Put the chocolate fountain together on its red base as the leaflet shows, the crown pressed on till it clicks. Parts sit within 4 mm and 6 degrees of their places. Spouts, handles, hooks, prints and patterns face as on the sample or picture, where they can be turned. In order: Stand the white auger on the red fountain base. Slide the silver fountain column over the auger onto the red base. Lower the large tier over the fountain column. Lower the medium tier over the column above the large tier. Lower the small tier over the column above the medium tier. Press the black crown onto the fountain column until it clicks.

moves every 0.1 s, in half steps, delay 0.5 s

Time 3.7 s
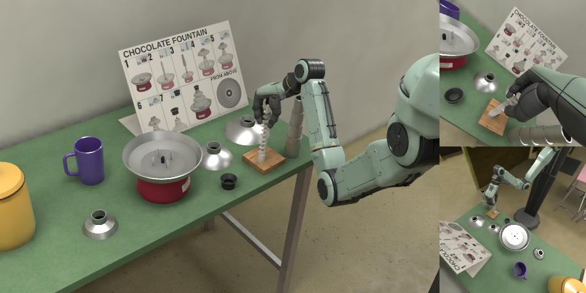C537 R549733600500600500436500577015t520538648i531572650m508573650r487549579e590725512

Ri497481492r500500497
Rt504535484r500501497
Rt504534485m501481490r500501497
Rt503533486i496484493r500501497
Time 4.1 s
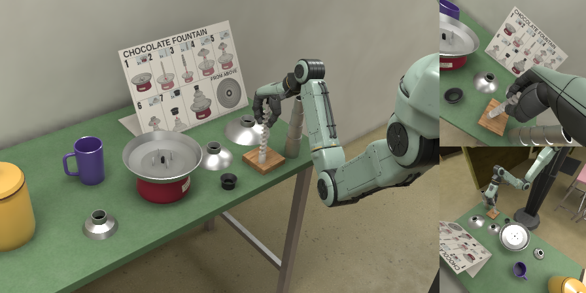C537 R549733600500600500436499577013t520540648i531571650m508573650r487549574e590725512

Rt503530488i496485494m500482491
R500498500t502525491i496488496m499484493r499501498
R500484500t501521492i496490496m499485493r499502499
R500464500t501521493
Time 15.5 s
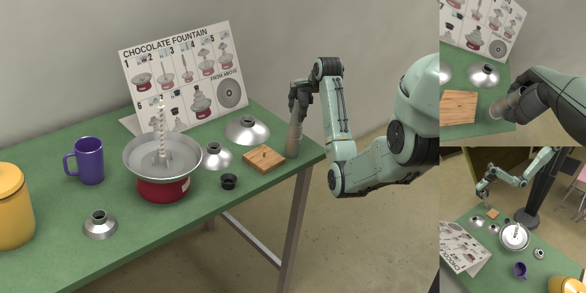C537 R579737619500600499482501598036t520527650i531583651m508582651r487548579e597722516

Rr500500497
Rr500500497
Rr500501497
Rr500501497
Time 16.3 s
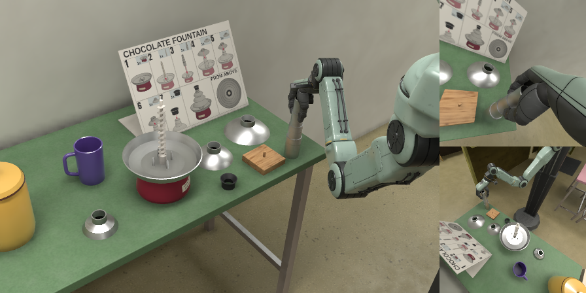C537 R579737619500600499482501598033t520530649i531582650m508582650r487549570e597722516

R467420489500486500500t504537486i497481494m499482493
R445418486500482500500t504539485i497480493r500501499
R428428481500478500500i497480494
R418436480500472500500t504538486
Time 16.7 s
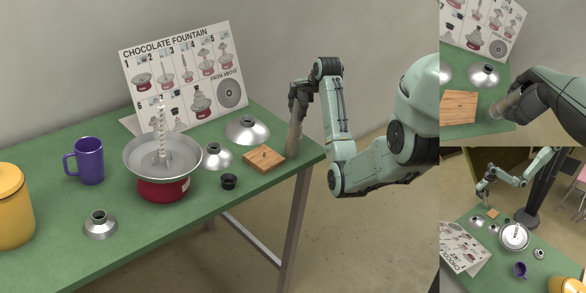C537 R578734619500600499482501598033t520530649i531582650m508582650r486550568e597721518

R416440480500470500500
R418440480500468500500
R418440480498466500500
R418440478498466502500
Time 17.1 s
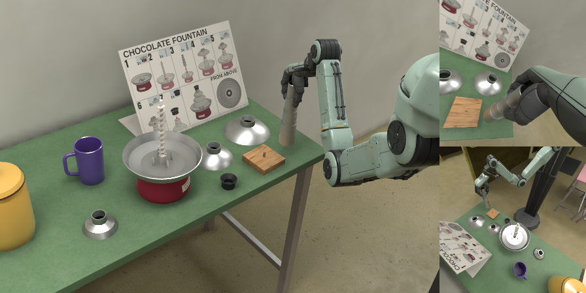C537 R567718616500600500469500595032t520531648i531582650m508582650r486552567e592716524

R416440478500466502500
R418438478500466500500
R419436476500466500500
R421436476500468502500
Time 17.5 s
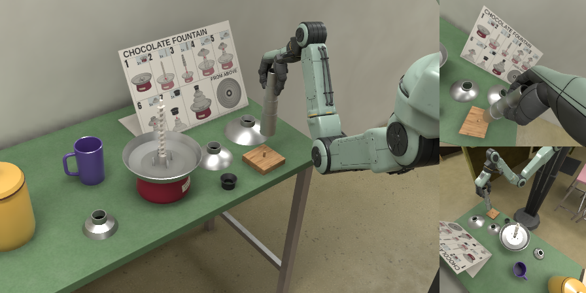C537 R548705611501600500446501584032t520531648i531582650m508582650r486552567e584708529

R421438476500470502500
R423436475500472502500
R423436473500472502500
R421436470500474502500
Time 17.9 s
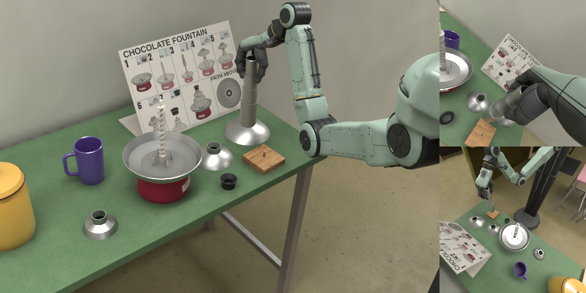C537 R530692606502600500426501567032t520531648i531582650m508582650r486552567e575698535

R424436469500476502500
R426436467500480500500
R424436465502480500500
R425438461502482502500
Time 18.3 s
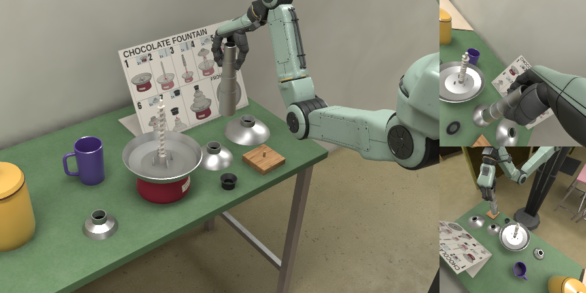C537 R512679600501600500413501549032t520531648i531582650m508582650r486552567e565685538

R425440457500484502500
R428444453500484502500
R429448449500486502500
R431456443500486500500
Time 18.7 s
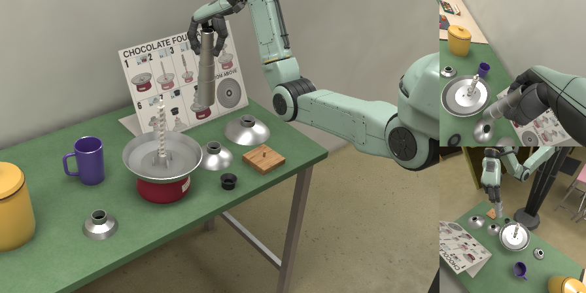C537 R493664592501600500405501531032t520531648i531582650m508582650r486552567e554671538

R438468442500488500500
R454486453502492502500
R473500466502494502500
R490504484
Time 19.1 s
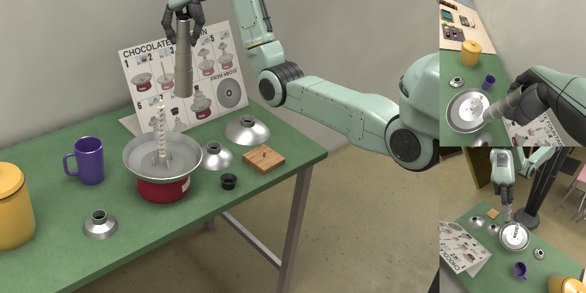C537 R479653583501600500402501521032t520531648i531582650m508582650r486552567e544659535

hold
R502498500
hold
hold
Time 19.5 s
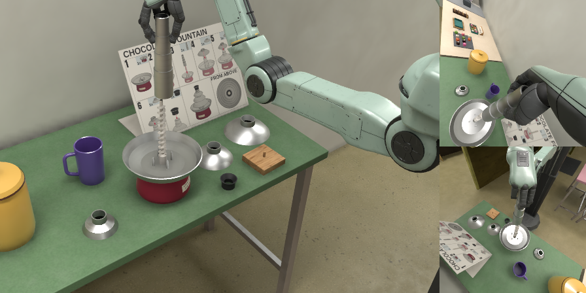C537 R468650572501600501401501514032t520531648i531582650m508582650r486552567e537657530

hold
hold
R504496499
hold
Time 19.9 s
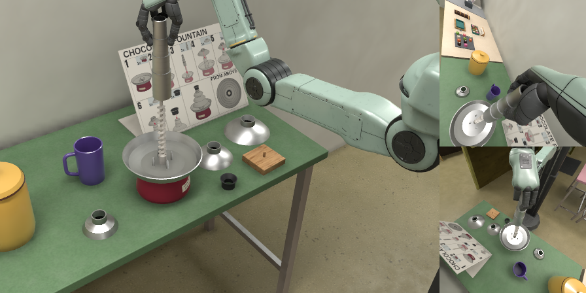C537 R468651572500600501401500514032t520531648i531582650m508582650r486552567e537657530

hold
hold
R500512498498500500500
R498532500
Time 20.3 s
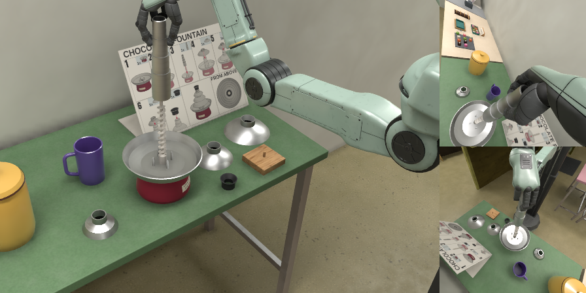C537 R468651571500600501401500514032t520531648i531582650m508582650r486552567e537657529

R500556500498500502500
R500572500
R500582500i497479493
R500584498
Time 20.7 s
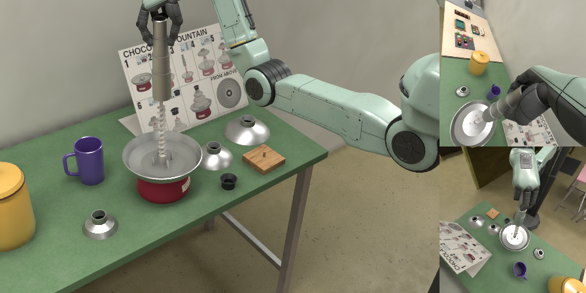C537 R468652571501600500401501514032t520531648i531582650m508582650r486552567e537658529

R500584498
R502582498
R502582498
R502584498
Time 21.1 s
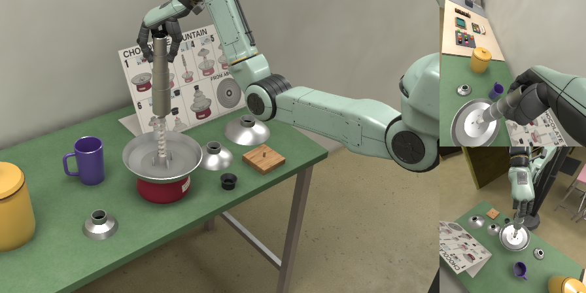C537 R467670571500600499401500514032t520531648i531582650m508582650r486552567e539671527

R500582498
R500576500
R500558500
R502538498
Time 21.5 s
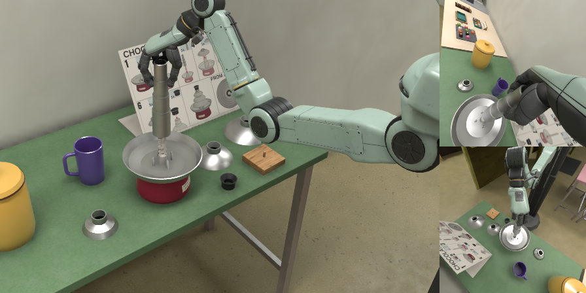C537 R468690571500600499401500514032t520531648i531582650m508582650r486552567e543685523

R502526498
R502520498
R500516498
R500514500
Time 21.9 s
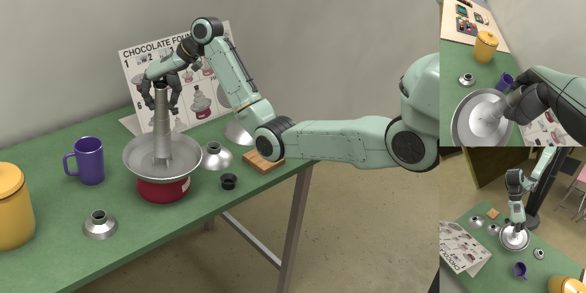C537 R467705571500600499401500514032t520531648i531582650m508582650r486552567e546695519

R500508500
hold
hold
hold
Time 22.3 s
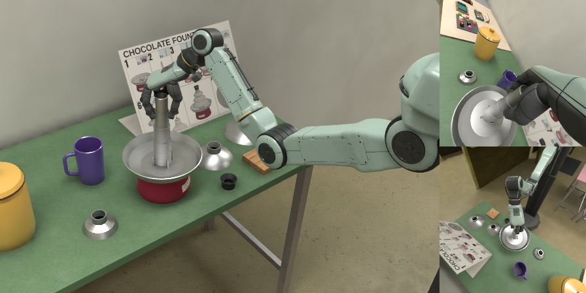C537 R468710571500600499401500514032t520531648i531582650m508582650r486552567e548698518

hold
R502500498t501520495i498489498m500490497
R502498500t499500500i500499500m500499500
Rt500499500i500501500m500501500
R500498500
R500496498t500501500i500501500m500501500
R500492498t500500499
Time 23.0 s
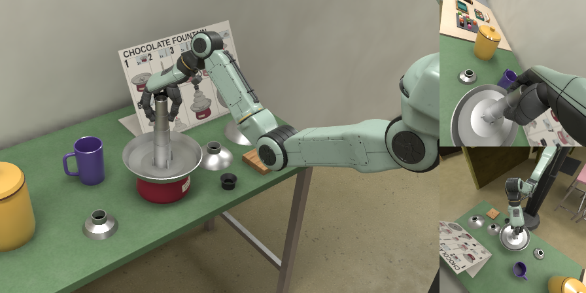C537 R467712571500600499401500514033t520530648i531583650m508582650r486552567e548698518

R500484500t500496499i500505499m500504499r500500501
R500472500t500491499i499508499m500509499r500498505
R500456500t500490500i499510500m500511500r500499506
R500442500t500490500i500510500m500510500r500499506
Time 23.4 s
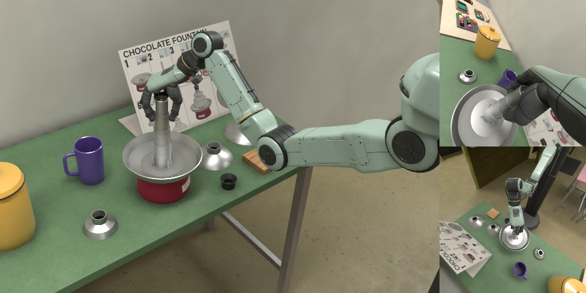C537 R468711571500600499401500514037t520528649i531584650m508584650r486552567e548698518

R500436500t500491500i500510500m500509500r500499506
R500438500t500491501i500510500m500510500r500499505
R500452500t500490500i500510500m500510500r500499504
R500470500t500490500i500511500m500511500
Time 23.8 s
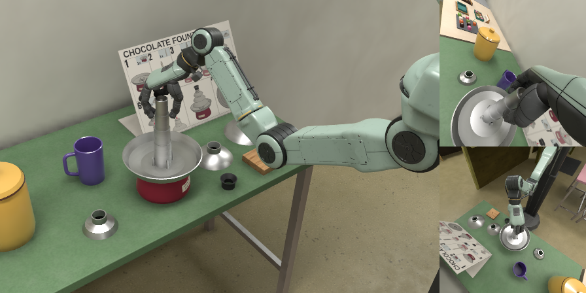C537 R468705571500600499401500514053t519520648i531593650m508593650r486550572e546695519

R500486500t500489500i500511500m500511500
R500496500t500492500
Ri500502500m500503500
hold
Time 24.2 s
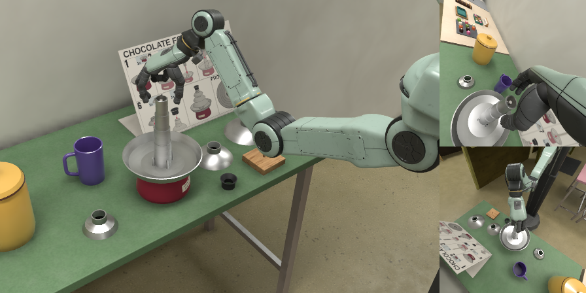C537 R467693571500600499401500514075t519510648i531604650m508604650r486549578e544688522

hold
hold
hold
R500500502
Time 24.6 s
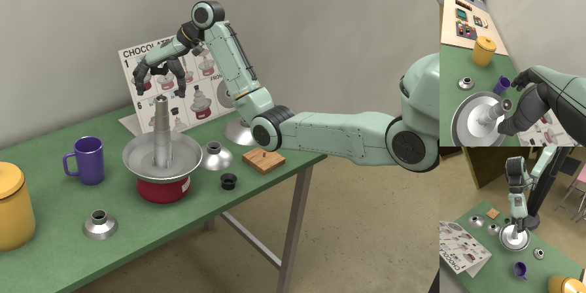C537 R467690571500600499401500514100t519497648i531616650m508616650r486549579e543687523

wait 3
Ri499500500m500499500
Rt500497500i497503500m499483497
Rt500494500i493506500m498453479
Rt500492500i492508499m499446457
Rt500494499i492505498m502461447
Ri496502499
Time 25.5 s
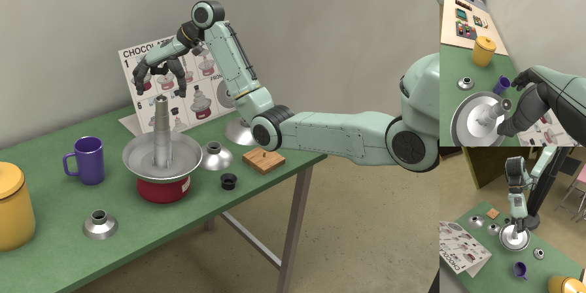C537 R467690571500600499401500514099t519497648i530616650m508614650r486549579e543687523

Rm501496485
Rm500500496
hold
Rt500504501i499499500
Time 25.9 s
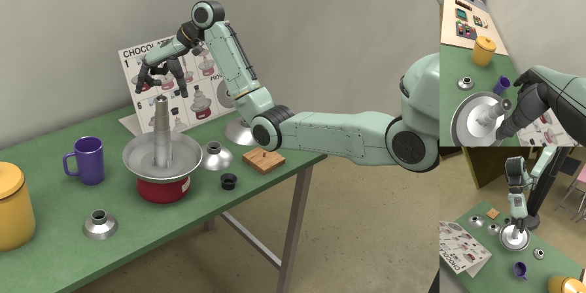C537 R467690571500600499401500514081t519488648i520623649m507554598r486549579e543687523

R509506507500502500500t500509501i499496501
R519514519498506502500t501512501i500493501
R535526535497512504500t500511500i500493500
R553540552497520506500t500505500i500493499
R561550564495528509500t500505500
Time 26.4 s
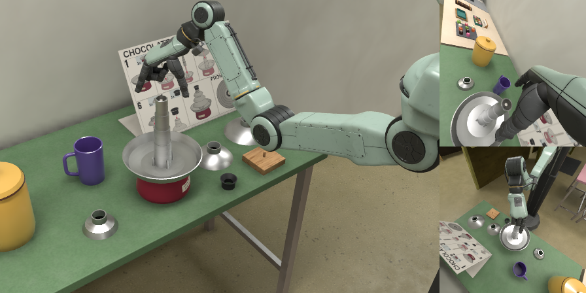C537 R467690571500600499401500514081t519488648i520624649m508553590r486549579e543687523

R563556566492532511500t500504500i500503499
R562554562492534511500t500516500i500491501m500500498r500500499
R558552557494534511500t500501500i500497500m500499500r500500501
R555550554494536511500t500504500i500493500m500499500r500499500
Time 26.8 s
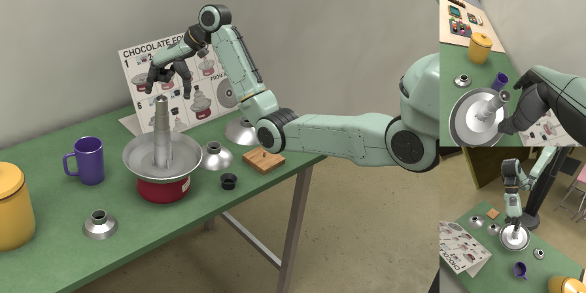C537 R475696579497600498403498523061t519502648i519611651m508553590r486549579e549692525

R553548552493536509500t500494500i500501499m500500501r500500501
R551544550493534509500t500496500
R549544550494534511500i500502500
R550544548494536511500
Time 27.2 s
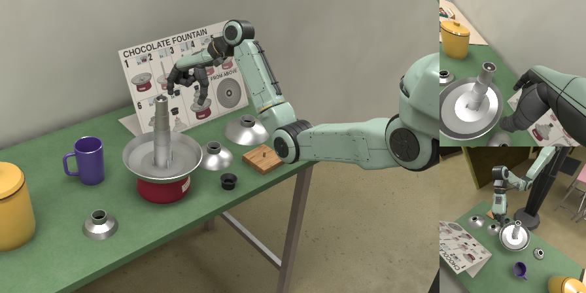C537 R489709595486599493414491550050t520510649i519606650m508552589r486549579e561701525

R548544545494536511500
R548544545494536511500
R548542547495536509500
R548542547495534509500
